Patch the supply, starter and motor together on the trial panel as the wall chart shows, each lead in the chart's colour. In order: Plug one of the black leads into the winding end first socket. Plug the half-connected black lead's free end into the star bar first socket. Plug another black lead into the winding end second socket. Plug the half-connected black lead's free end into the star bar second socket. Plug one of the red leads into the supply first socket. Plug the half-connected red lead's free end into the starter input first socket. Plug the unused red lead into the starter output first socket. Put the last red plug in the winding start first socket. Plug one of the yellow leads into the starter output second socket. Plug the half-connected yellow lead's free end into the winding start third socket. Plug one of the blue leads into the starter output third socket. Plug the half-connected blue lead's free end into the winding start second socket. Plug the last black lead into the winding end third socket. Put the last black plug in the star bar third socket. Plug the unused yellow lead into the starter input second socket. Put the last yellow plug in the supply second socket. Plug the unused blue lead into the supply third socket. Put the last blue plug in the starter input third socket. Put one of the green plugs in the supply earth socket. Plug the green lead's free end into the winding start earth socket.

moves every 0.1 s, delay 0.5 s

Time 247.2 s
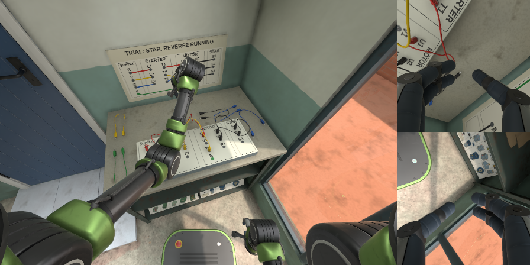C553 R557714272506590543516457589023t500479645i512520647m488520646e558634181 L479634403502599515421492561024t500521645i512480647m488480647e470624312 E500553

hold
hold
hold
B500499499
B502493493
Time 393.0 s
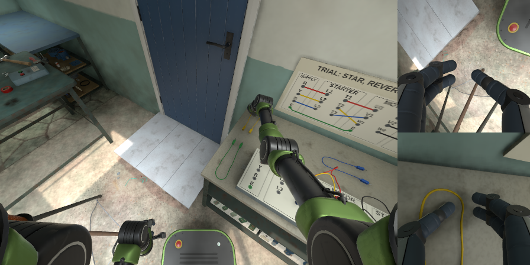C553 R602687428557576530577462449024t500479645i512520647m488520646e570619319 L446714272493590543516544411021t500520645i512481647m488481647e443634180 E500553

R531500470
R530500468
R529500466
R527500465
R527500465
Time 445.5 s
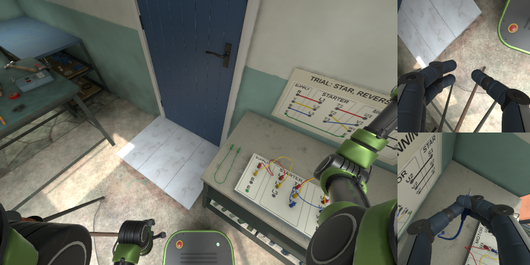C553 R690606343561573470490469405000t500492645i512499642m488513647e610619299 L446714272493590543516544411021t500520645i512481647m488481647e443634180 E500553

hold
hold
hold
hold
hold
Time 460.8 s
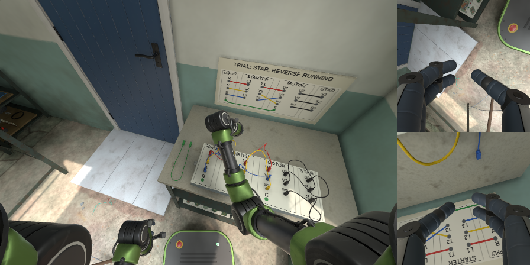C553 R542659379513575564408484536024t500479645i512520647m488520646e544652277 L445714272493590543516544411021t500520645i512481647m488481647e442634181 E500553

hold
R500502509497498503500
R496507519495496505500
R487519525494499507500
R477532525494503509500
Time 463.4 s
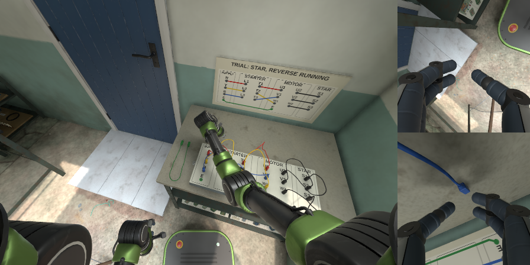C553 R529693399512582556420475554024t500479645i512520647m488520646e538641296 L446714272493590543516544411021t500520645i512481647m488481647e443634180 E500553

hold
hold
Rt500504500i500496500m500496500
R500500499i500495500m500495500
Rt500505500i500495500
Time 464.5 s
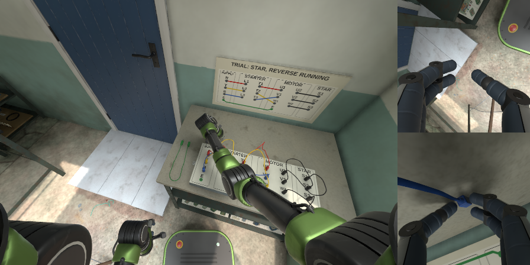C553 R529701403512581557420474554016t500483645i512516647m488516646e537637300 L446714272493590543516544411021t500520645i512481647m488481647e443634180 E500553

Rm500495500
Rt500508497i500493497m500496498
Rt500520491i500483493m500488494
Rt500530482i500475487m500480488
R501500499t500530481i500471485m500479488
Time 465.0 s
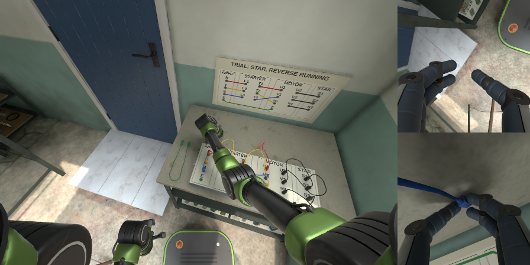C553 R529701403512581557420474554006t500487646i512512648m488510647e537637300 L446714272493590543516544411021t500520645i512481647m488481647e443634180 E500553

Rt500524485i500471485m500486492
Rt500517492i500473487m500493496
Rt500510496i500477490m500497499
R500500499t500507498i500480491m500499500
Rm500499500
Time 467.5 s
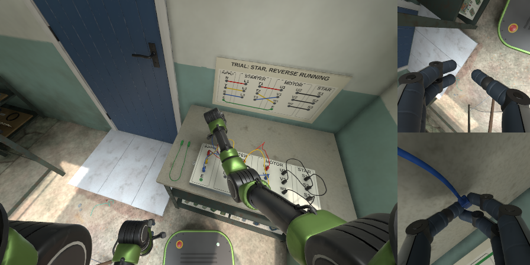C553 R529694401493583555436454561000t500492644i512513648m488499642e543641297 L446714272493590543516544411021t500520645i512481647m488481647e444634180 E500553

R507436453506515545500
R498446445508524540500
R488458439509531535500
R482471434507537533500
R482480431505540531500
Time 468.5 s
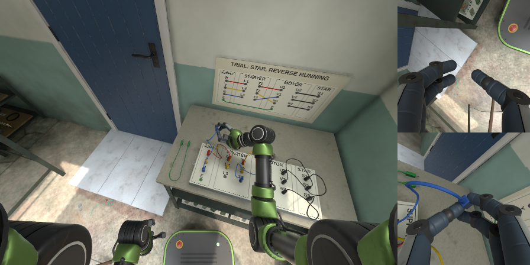C553 R525656372445529578538425554000t500493643i512513648m488496641e558657258 L446714272493590543516544411021t500520645i512481647m488481647e443634180 E500553

R522522461479527536500t500524487i500465479
R518529472475524536500t500519490i500469482m500492495
R513534479472521535500t500513495i500473486m500496498
R508539481469520534500t500507498i500477489m500500501
R506542481469520533500i500478489m500501500
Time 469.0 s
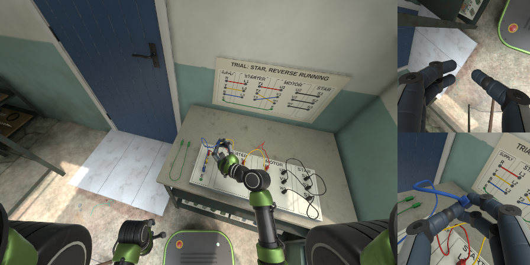C553 R526653348482518597585454524000t500493643i512513648m488496641e560653214 L446714272493590543516544411021t500520645i512481647m488481647e443634181 E500553

R504543479471520529500
R504542478474519524500
R503538479479517518500t500511495i500480490
R503531482484514513500
R502521488490509508500t500515493i500484494m500498500
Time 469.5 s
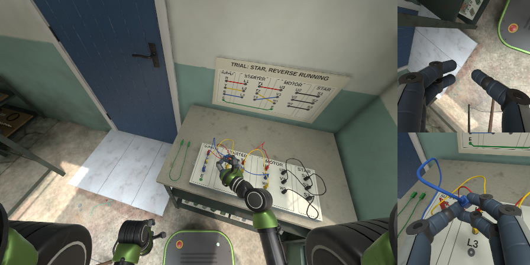C553 R534664336499545589600502500000t500491644i512512648m488497642e562648201 L446714272493590543516544411021t500520645i512481647m488481647e443634181 E500553

hold
hold
hold
hold
hold
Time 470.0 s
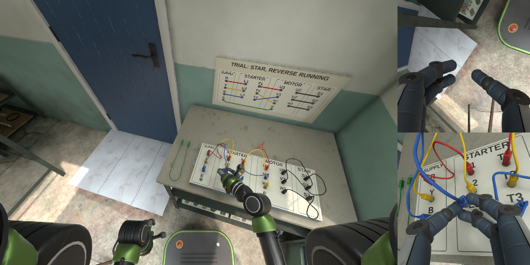C553 R535680327500572570591528471000t500490645i512511647m488498642e563646198 L446714272493590543516544411021t500520645i512481647m488481647e443634181 E500553

hold
hold
R500500501
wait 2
R498503502499501497500
R497506502498501493500
R495508503497501490500
R495509503497500489500
R496508503498500492500
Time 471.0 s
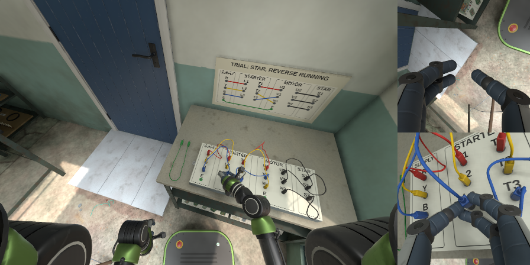C553 R535683326500575566589530466000t500492644i512513648m488498643e564646198 L446714272493590543516544411021t500520645i512481647m488481647e443634181 E500553

R498508502
R499507501
R500507500
R500507500
R500508500
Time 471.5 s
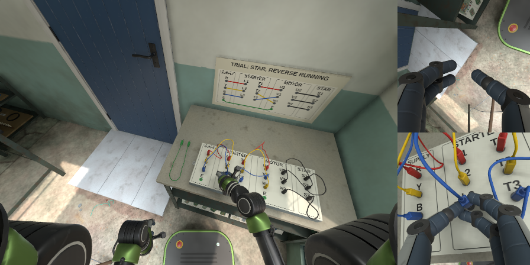C553 R534686327508576564591521465000t500492644i512513648m488498643e568647201 L446714272493590543516544411021t500520645i512481647m488481647e443634181 E500553

R500509501
R500511501t500517491i500479491m500495497
R500512502t500520489i500476489m500492496
R500512503t500522487i500474487m500490494
R500513502t500524485i500471486m500488493
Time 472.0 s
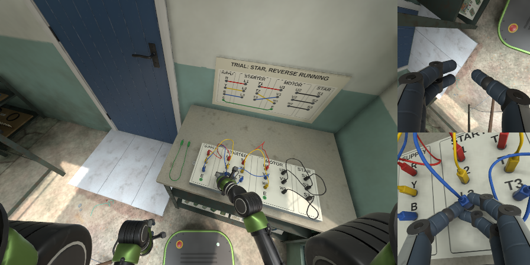C553 R534688327510576564592518465000t500492644i512513648m488498643e570648203 L446714272493590543516544411021t500520645i512481647m488481647e443634181 E500553

R500514502t500527483i500469484m500486492
R500515501t500527482i500468483m500486491
R500515501
Rm500487492
R501511502
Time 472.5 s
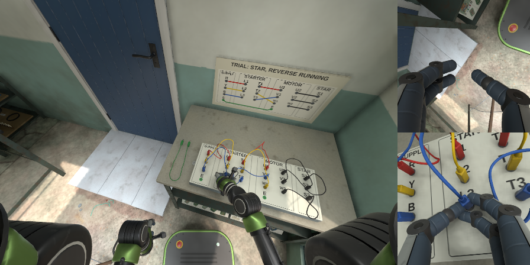C552 R534691328510575565592518465000t500494643i512513648m488497642e570648204 L446714272493590543516544412021t500520645i512481647m488481647e443634181 E500553

hold
hold
hold
R501507500t500525484i500469484
R501503499t500517490i500476488m500496497
Rt500500499i500492495m500511503
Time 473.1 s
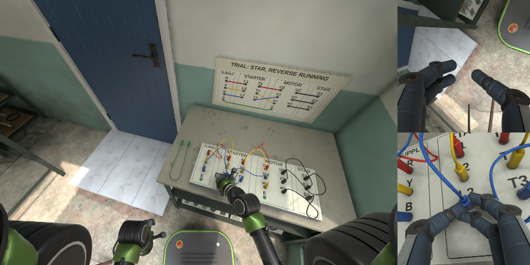C552 R534692328510575565592518465000t500495642i512514648m488496641e570648204 L446714273493590543516544412021t500520645i512481647m488481647e444634182 E500553

R500503499t500487503i500504498m500522505
R500503499t500485504i500505499m500521505
Rt500484504i500506499m500520505
R501499500t500493501m500519505
R501498501t500499500m500520506
R501496500i500501500m500519505
R501494498i500499501m500517505
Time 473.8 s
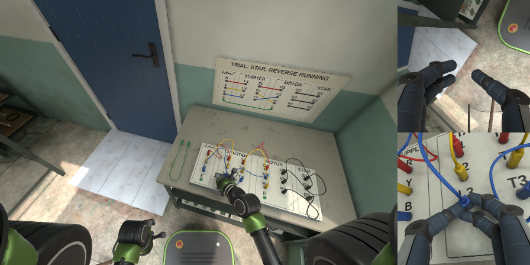C553 R534692327510576564592518465000t500492642i512515647m488501642e570648203 L446714272493590543516544412021t500520645i512481647m488481647e443634181 E500553

R500489495m500515504
R500484492501499499500t500499500i500500501m500512503
R503478490505493495500m500505501
R505473490511485491500i500501500m500494499
R502468502519478487500m500490498
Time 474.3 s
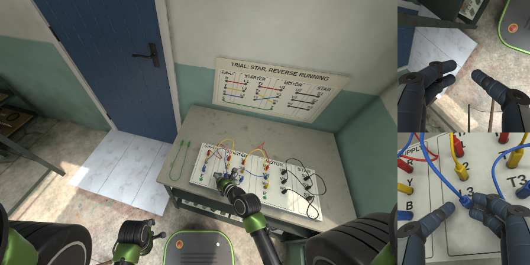C553 R534691327510576564592518465022t500479645i512520646m488516645e570648203 L446714272493590543516544412021t500520645i512481647m488481647e443634181 E500553

R495463517526473485500
R486461532531471483500m500494499
R478461536533469482500m500497499
R472466523531468479500
R469473508527468476500
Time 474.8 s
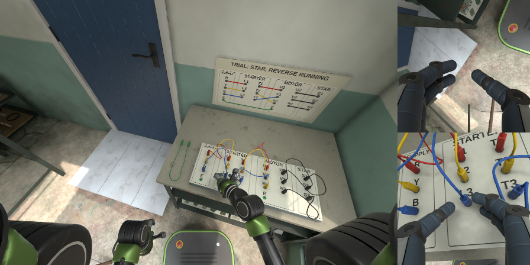C553 R534685324509573567594516470029t500479646i512520647m488530649e570645199 L446714272493590543516544411021t500520645i512481647m488481647e443634181 E500553

R472480516520471475500
R479486537513474476500
R488490563506480479500
R496493578501484482500
R501493585497488483500
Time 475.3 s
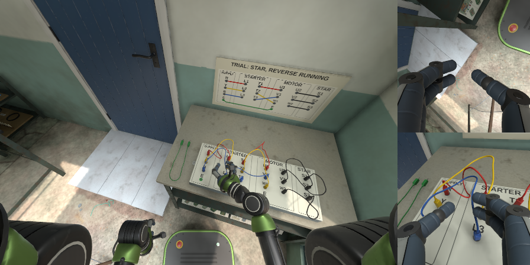C553 R529671333492544590599497510024t500479646i512520647m488520647e563647200 L446714272493590543516544411021t500520645i512481647m488481647e443634181 E500553

R504492587494490482500
R502490587492491480500
R498490586489491477500
R486494580485490471500
R473500571482489466500
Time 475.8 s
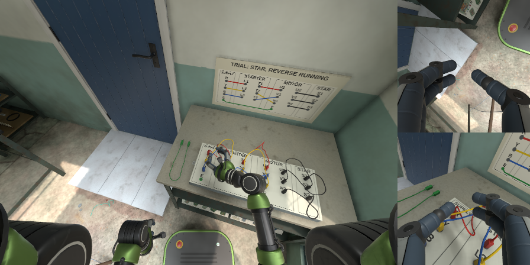C552 R521665348473532591585465538024t500479646i512520647m488520646e559655220 L446714272493590543516544412021t500520645i512481647m488481647e443634181 E500553

R457510549482489461500
R445519526483488458500
R439530499486486456500
R438537480489484456500
R442542466493481456500
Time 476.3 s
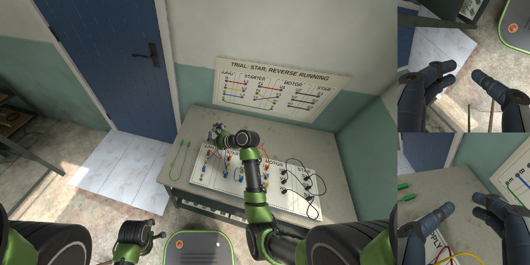C553 R520663380472549583567448553024t500479646i512520647m488520646e555657263 L446714272493590543516544411021t500520645i512481647m488481647e443634180 E500553

R449544459497479457500
R458542457500476458500
R467538459502474459500
R476531467503471460500
R484525475503470462500
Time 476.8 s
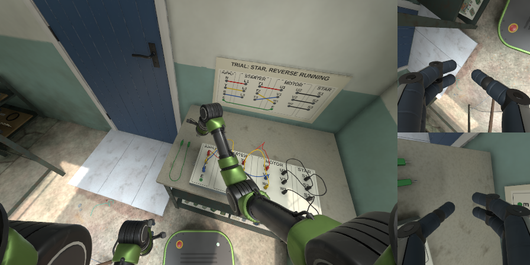C553 R502672390493575566524437574024t500479646i512520647m488520646e539645289 L446714272493590543516544411021t500520645i512481647m488481647e443634180 E500553

R491518484503472465500
R497512492502475470500
R500506498502480475500
R502503501501485481500
R502501501501490488500
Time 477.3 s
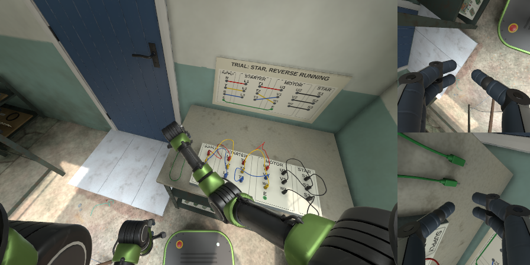C553 R485689375516571568459442570024t500479646i512520647m488520646e524644282 L447714272493590543516544411021t500520645i512481647m488481647e444634180 E500553

hold
hold
hold
hold
hold
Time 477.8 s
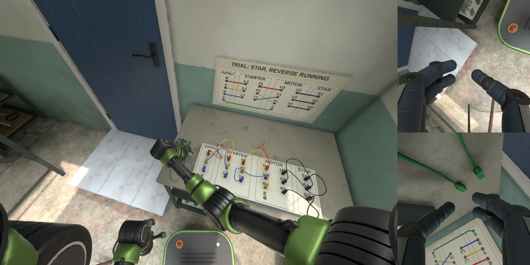C553 R484693373519563575423463551024t500479646i512520647m488520646e521644280 L447714272493590543516544411021t500520645i512481647m488481647e444634180 E500553

hold
R501499499
R501499498
hold
hold
R501499499
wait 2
R503504505
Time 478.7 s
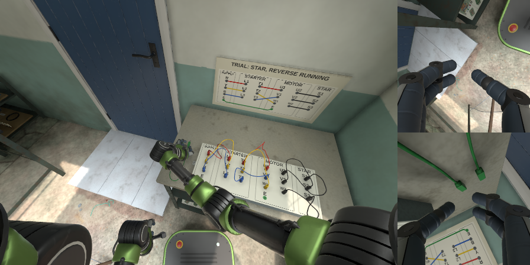C553 R484693373519562576420465549024t500479646i512520647m488520646e521644279 L447714272493590543516544411021t500520645i512481647m488481647e444634180 E500553

R505510511
R507515517
R507517519
R506518517501501500500
R505517514
R504516509
R503513505
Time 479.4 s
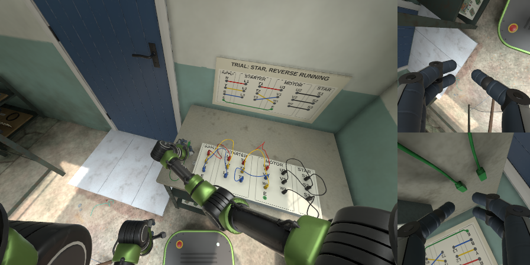C553 R485694375519562576420465549024t500479646i512520647m488520646e521644280 L447714272493590543516544411021t500520645i512481647m488481647e444634180 E500553

R502509502
hold
hold
Rt500503500i500494499m500495500
Rt500503501
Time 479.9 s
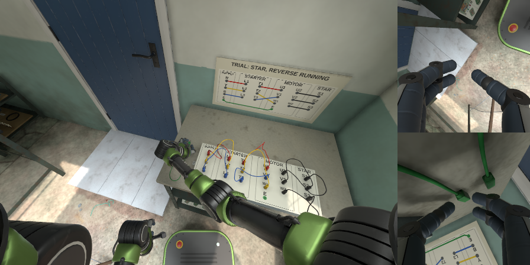C553 R487701380520562576420465549024t500479646i512520647m488520646e519640285 L447714272493590543516544411021t500520645i512481647m488481647e444634180 E500553

Rt500503501i500494500
Rt500503501i500495500m500495500
Rt500503501i500495500m500495500
Rt500504501i500495500
Rt500504501i500498500m500495500
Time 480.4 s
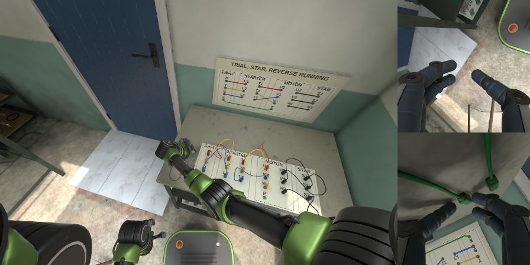C553 R487702381520561576420465549019t500482645i512518647m488518646e518639286 L446714272493590543516544411021t500520645i512481647m488481647e444634181 E500553

Rt500498500i500500499m500495500
Ri500500499m500495500
Rm500495500
Rt500513495i500489496m500492496
Rt500524488i500480491m500484491
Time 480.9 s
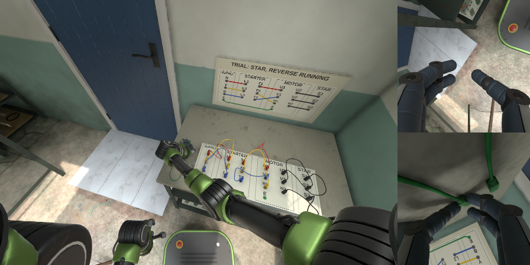C553 R487702381520561576420465549007t500488646i512513647m488511647e518639286 L446714272493590543516544411021t500520645i512481647m488481647e444634181 E500553

Rt500532480i500473486m500479486
Rt500525485i500474487m500485491
Rt500522487m500489493
R501500500t500515493i500476489m500494497
R501501500t500509497i500480492m500498499
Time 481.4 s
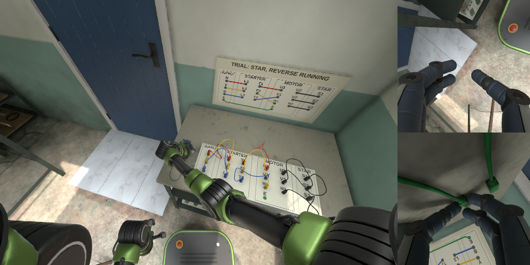C553 R487703381520561576420465549001t500490644i512513646m488503645e518639286 L447714272493590543516544411021t500520645i512481647m488481647e444634180 E500553

Rt500508498i500482493m500499500
Rt500512495i500480491m500496498
Rt500516492i500478490m500493496
Rt500519489i500475488m500491494
Rt500521487i500472486m500488493
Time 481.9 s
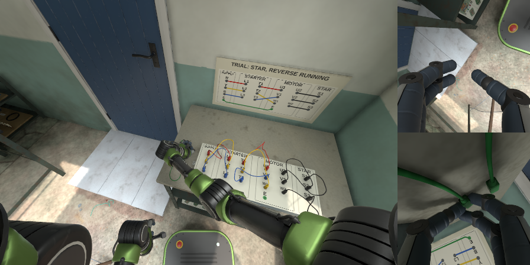C553 R487703381520562576420465549000t500494643i512514647m488498642e518639286 L447714272493590543516544411021t500520645i512481647m488481647e444634180 E500553

Rt500524485i500470484m500487492
Rt500524485i500469483m500486492
Ri500468483
hold
hold
